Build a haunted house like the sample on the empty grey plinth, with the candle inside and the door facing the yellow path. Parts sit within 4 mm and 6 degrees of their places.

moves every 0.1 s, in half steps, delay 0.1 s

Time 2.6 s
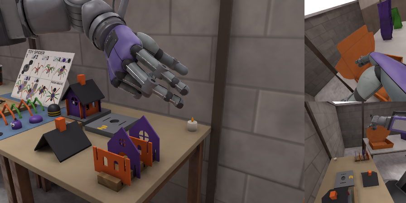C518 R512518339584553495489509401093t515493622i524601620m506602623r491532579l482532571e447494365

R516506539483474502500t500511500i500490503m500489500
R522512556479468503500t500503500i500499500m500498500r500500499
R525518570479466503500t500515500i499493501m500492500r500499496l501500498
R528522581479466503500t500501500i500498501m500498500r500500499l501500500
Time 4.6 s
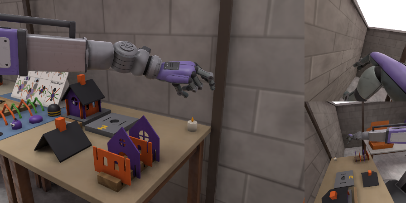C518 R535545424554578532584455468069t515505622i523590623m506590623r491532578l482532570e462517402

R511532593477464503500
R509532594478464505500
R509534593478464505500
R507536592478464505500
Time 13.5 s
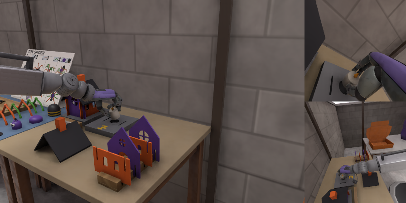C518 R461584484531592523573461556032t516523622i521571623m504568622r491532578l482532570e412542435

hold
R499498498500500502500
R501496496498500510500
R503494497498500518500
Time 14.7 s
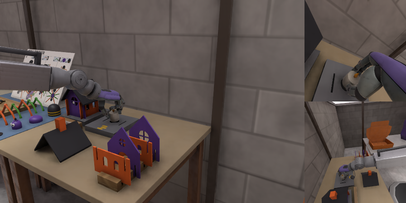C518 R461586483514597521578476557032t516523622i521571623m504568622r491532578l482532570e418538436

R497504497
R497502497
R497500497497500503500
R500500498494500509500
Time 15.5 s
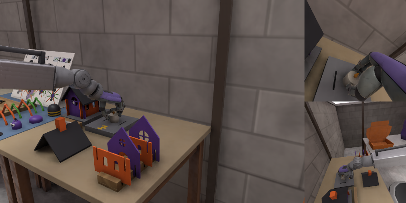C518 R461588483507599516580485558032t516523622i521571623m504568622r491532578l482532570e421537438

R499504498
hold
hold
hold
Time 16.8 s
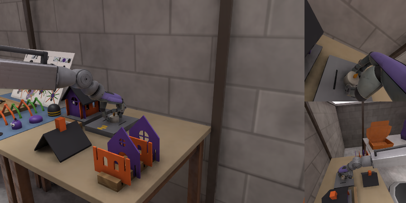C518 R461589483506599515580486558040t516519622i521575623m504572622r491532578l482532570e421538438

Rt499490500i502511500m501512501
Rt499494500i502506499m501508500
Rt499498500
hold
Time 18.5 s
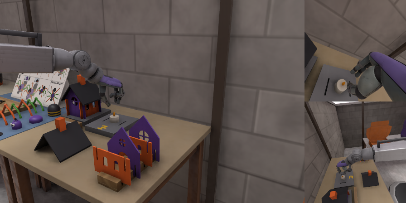C518 R462569480506599515580486558019t515529622i523563623m506563623r491532578l482532570e421521435

R508436450t500504499i500498500m500497500
R509444443t501509497i500496499m500496498r500499497l501499498
R511450435t500501500i500501500m501500500r500499500l500500501
R510458430l500500501
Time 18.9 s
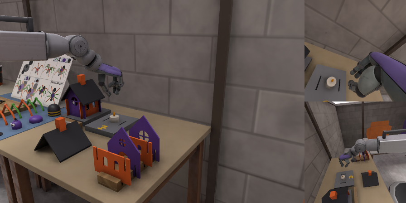C518 R463558469506599515580486558010t516535621i523560622m506560622r492531577l482532569e422511425

R511466427r500500501
R512472425m500501500
R514476423
R514480421
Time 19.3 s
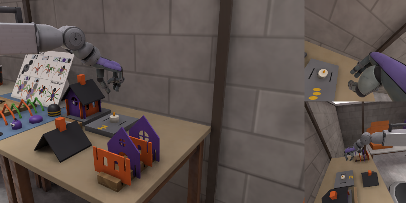C518 R466552455506599515580486558015t515532622i523563623m507562623r492531578l482532571e423506412

R514482421
R514486421
R514490421
R514494421
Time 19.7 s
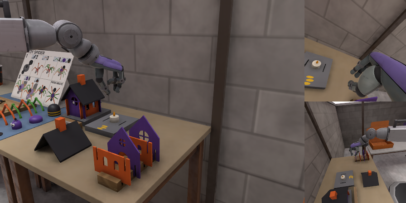C518 R469549439506599515580486558015t515532622i523563623m507562623r492531578l482532571e425504398

R515494419
R515498419
R514500421
R514504421501500496500
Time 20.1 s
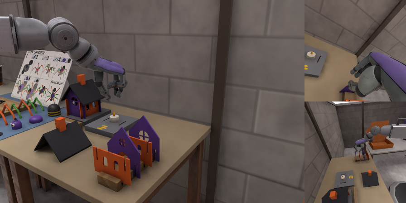C518 R471549425506599515580486558015t515532622i523563623m507562623r492531578l482532571e426503387

R514506421504500493500
R513510419511498486500
R513514419517494481500
R513518419517488481500
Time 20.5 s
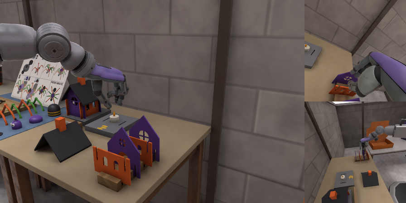C518 R475551407514596523577475559015t515532622i523563623m507562623r492531578l482532571e425508367

R514522421516484485500
R516528424512480493500
R517534430508476500500
R516538440503474507500
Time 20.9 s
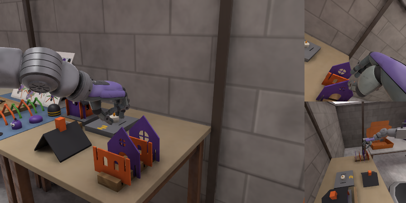C518 R478556392516593533567465565015t515532622i523563623m507562623r492531578l482532571e429516350

R514540450497474512500
R512540466493476519500
R510538476490476524500
R507532487487480530500
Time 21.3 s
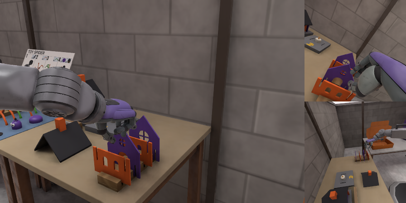C518 R480564385503594533559472576015t515532622i523563623m507562623r492531578l482532571e439520342

R506526493482482533500
R506518501482488533500
R505510503481492530500
R501504502487498520500
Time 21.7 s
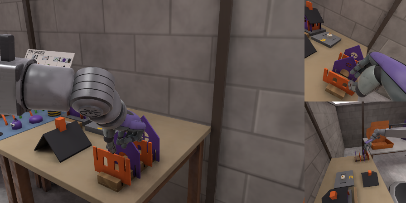C518 R480569383476595520554496584015t515532622i523563623m507562623r492531578l482532571e456520344

hold
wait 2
R500498500
hold
hold
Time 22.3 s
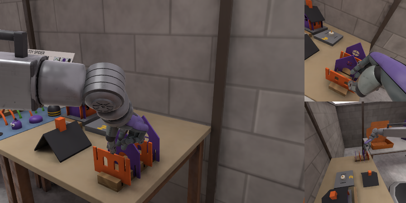C518 R480569383473595517554500584015t515532622i523563623m507562623r492531578l482532571e457520345

R498506501
R499516504
R499526504
R500530502
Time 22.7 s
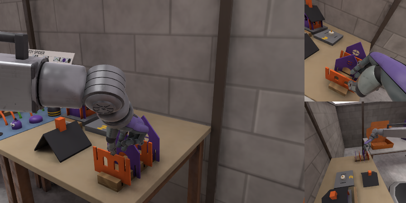C518 R480572383473595517554500584015t515532622i523563623m507562623r492531578l482532571e457522346

R500528502
R500524502
R498516501
R498510500
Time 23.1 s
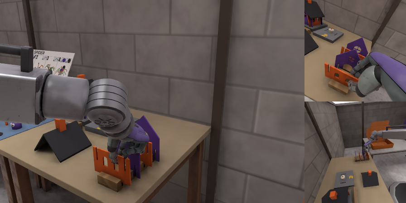C518 R480577383473595518554500584015t515532622i523563623m507562623r492531578l482532571e458527346

hold
hold
hold
Rt501511498i498495499m498497500
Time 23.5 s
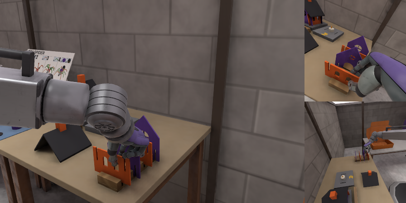C518 R480578383473595518554500584015t515532622i523563623m507562623r492531578l482532571e458527346

hold
Ri499495499m499496500
Ri499495499m499496500
Rt501504500i499494499m499496500
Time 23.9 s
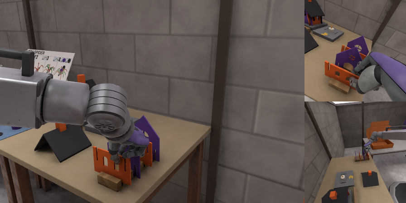C518 R480578383473595517554500584002t516541621i522558622m505559623r492531578l482532571e458527346

Rt501506499i499494498m499496500
Rt501509498m499496499
Rt501511496m500494498
Rm501493497
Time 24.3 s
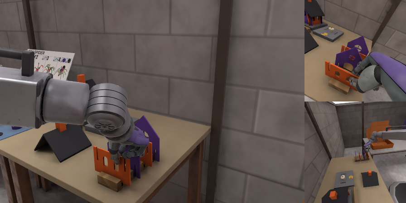C518 R480578383473595517554500584000t516542622i521557621m503557624r492531578l482532571e458527346

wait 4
R498500501
hold
hold
hold
R498496501
R498488501
R498476501
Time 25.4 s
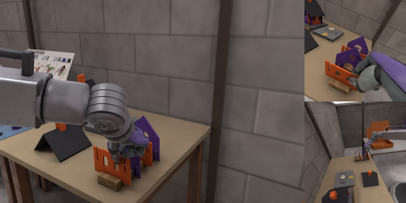C518 R480578384473595517554500584000t516542622i521557621m504557623r492531578l482532571e457527346

R498466500
R498454501502500499500
R493444503503502497500
R483434510504508493500
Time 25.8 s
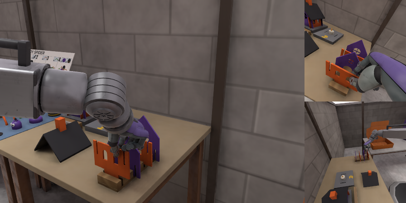C518 R480571384473595518554499584000t516542622i521558622m504556623r492531578l482532571e456520346

R469430519506514491500
R454430537507524489500
R444434553509532490500
R440444570508538492500
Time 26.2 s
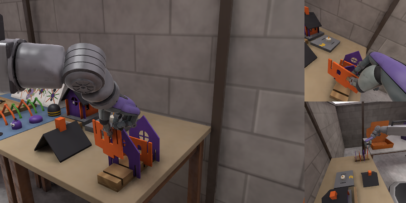C518 R475559388480595523561494579000t516542622i521558622m504555623r492531578l482532571e446512348

R442456581508538492500
R444466591508538494500
R448474597508538494500
R453484602507538496500
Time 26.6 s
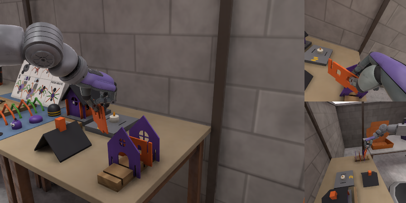C518 R463549406494595532581486557000t516542622i521558622m504555623r492531578l482532571e420505365

R459490603507538497500
R463498604506536499500
R467502605506538501500
R468508608506538501500
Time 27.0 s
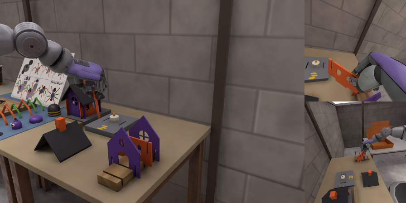C518 R456547427505593536593482534000t516542622i521558622m504555623r492531578l482532571e407506386

R472512609503538503500
R476516609503538505500
R481520608503538507500
R483526607500540508500
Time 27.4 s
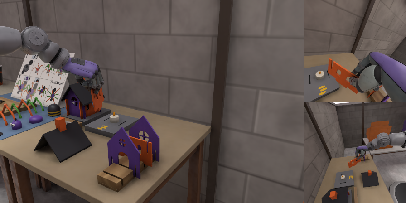C518 R451550449511593536599485508000t517542622i521558622m504555623r492531578l482532571e400508411

R486530604498538508500
R488536602496538509500
R491542599496538509500
R493548589495538511500
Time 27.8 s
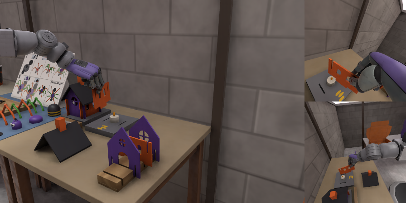C518 R449557470515594530598491482000t517542622i521558622m504555623r492531578l482532571e399513439

R495548573493538511500
R498546553491536512500
R498542534491532512500
R500532518491524512500
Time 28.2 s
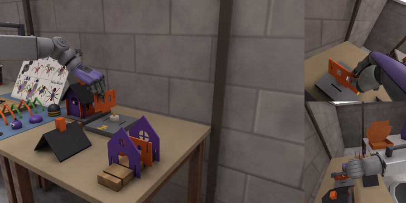C518 R448567483514597522590496458000t517542622i521558622m504555623r492531578l482532571e402519461

R501518506491516510500
R502506500
R500500498497502503500
hold
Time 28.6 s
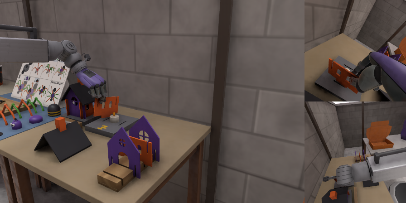C518 R448571485511598516586499449000t517542622i521558622m504555623r492531578l482532571e404520466

hold
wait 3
R501496496
hold
hold
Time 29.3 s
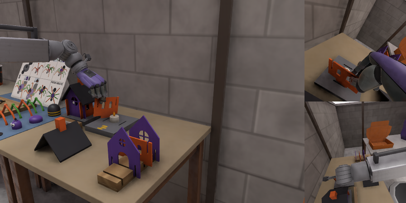C518 R449571484510598516586499449000t517542622i521558622m504555623r492531578l482532571e405520466

R500498498
hold
R500498498502498500500
R500498498502492499500
R500498498501488496500
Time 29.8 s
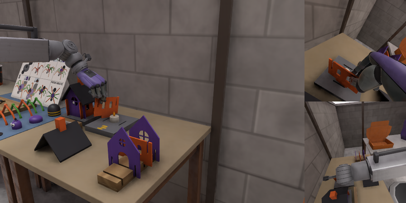C518 R449571484510598517587500451000t517542622i521558622m504555623r492531578l482532571e405520465

R499498498501484496500
R498496500501484496500
R500496498503482497500
R500496498503484497500
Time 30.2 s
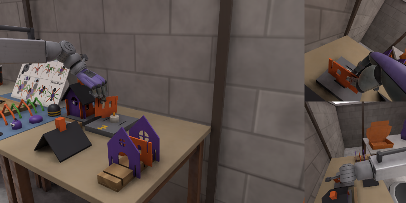C518 R449571485510598518592498461000t517542622i521558622m504555623r492531578l482532571e403520462

hold
R499498498500496498500
hold
hold
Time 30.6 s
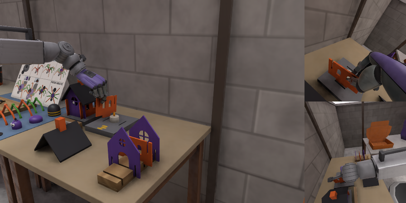C518 R449571484511598519594497465000t517542622i521558622m504555623r492531578l482532571e403521460

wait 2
R499500498502500500500
R499504498
R500506498
R500508498
R500508498
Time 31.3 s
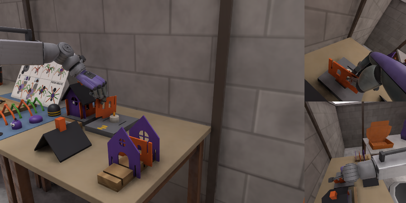C518 R449572484510597520594497465000t517542622i521558622m504555623r492531578l482532571e403522460

R499508498
R500506500
R500504500
R500504500502500499500
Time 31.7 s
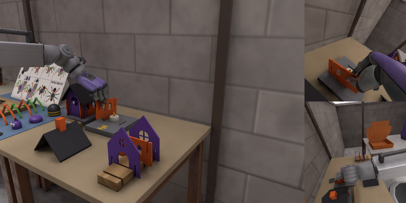C518 R449574485510597520594497465000t517542622i521558622m504555623r492531578l482532571e403523460

R499504496505500497500
R496506493507500496500
R494506490510500494500
R494508490512500495500
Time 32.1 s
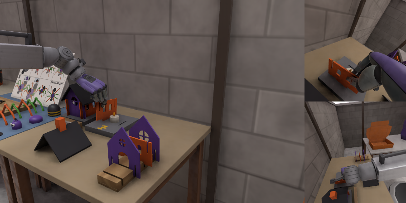C518 R449576484513596523594496465000t517542622i521558622m504555623r492531578l482532571e401526457

R494508490512500495500
R494508490510500494500
R494506490507500496500
R497502493505500497500
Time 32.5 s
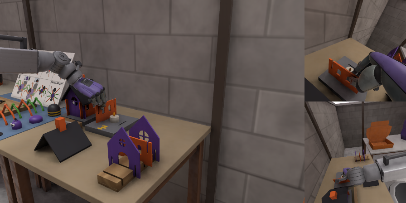C518 R448577483516594530593495465000t517542622i521558622m504555623r492531578l482532571e399529453

hold
hold
Rt499502499m500498499
Rt499501499i500498499m500499499
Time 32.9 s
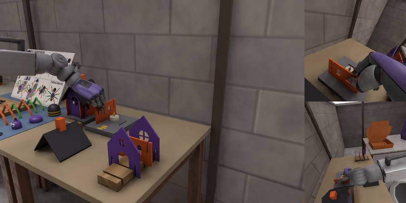C518 R448578482517593531593495465000t517542622i521558622m504555623r492531578l482532571e399529452

Rt500501500i500501500m500501500
Rt500501500
Rt501500500i500501500m500501500
Rt500499500i500501500m500501500
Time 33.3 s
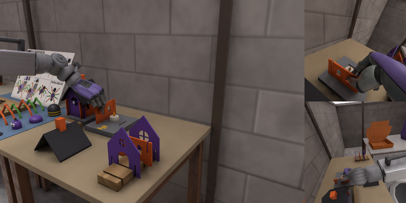C518 R448578482517593531593495465003t517541622i521559622m504557623r492531578l482532571e399529452

Rt500498500i500502500m500502500
Rt500496499i500504500m499504500
Rt499495500i500504501m500505500
Rt499494500i501505501m501504500
R500494500i502503501m502502500
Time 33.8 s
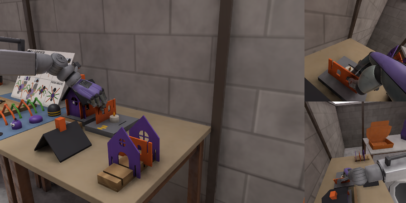C518 R448578482517593531593495465011t516536622i521564622m503561623r492531578l482532571e399529452

R500488500m502501500
R499474498i502500500
R499456498i501499500m501500500
R502436492502496499500t499499500i501498500
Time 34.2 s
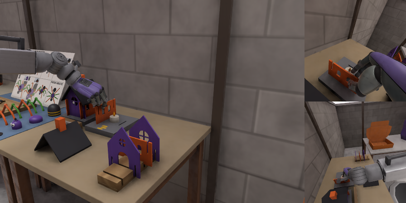C518 R448574482517593531593495465016t516533622i523566623m506563623r492531578l482532571e398525452

R506420485502488499500i500498500
R516410467503480497500i500497500
R527408447503470497500i500498500
R538420427501462496500
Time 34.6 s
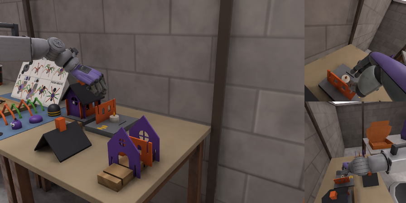C518 R450559478515593534596494474015t515532622i524563623m506563623r492531578l482532571e401511442

R545436412500460498500
R554454404500460498500
R557470398500460498500
R559484397500460498500
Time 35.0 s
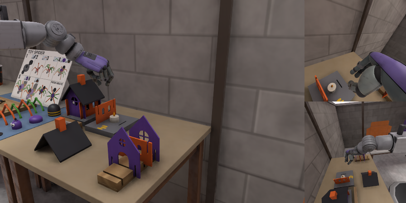C518 R459547461506593537600492502015t515532622i524562623m506563623r492531578l482532571e412503417

R561496397500460498500
R563506398499460498500
R563514400498458500500
R562522404498460501500
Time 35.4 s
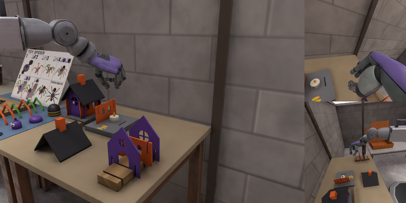C518 R471547440497593537595491529015t515532622i524562623m506563623r492531578l482532571e428504394

R564528404498460501500
R563536406498460501500
R560544409496458501500
R559548417496458501500
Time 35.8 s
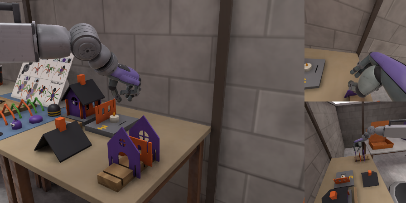C518 R483553421486593534584493554015t515532622i524562623m506563623r492531578l482532571e448509375

R552552426495458503500
R542552442497460503500
R532548458497462503500
R520540476495468503500
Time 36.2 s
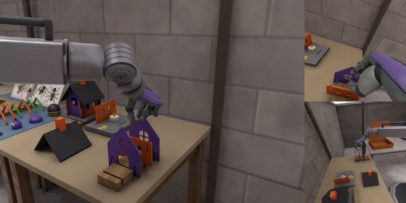C518 R492564407476593526565496576015t515532622i524562623m506563623r492531578l482532571e467518364

R509530488495478505500
R501516496497488503500
R498504500498494501500
hold
